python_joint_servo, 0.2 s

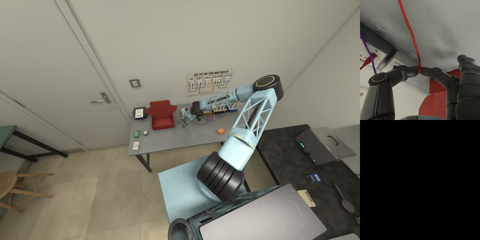R joints 61 76 52 117 60 -33 129, 680 -137 64, 39 11 -92, -51 85 -11, 4, tips 0 -16 159, 30 99 175, 0 11 161, -30 94 177. Torso joints 682. Camera 10 178 1025, 56 -20 -80, -34 -94 0
arm.servo_j([1.073, 1.322, 0.899, 2.039, 1.052, -0.568, 2.256])
arm.gripper.move(0.004)
arm.move_thumb(0.000, -0.016, 0.159)
arm.move_index(0.030, 0.099, 0.175)
arm.move_middle(0.000, 0.011, 0.161)
arm.move_ring(-0.030, 0.094, 0.177)
torso.move(0.682)

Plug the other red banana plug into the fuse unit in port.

arm.servo_j([0.985, 1.264, 0.856, 2.028, 1.086, -0.620, 2.174])
arm.gripper.move(0.000)
arm.move_thumb(0.000, 0.000, 0.149)
arm.move_index(0.030, 0.096, 0.176)
arm.move_middle(0.000, -0.013, 0.145)
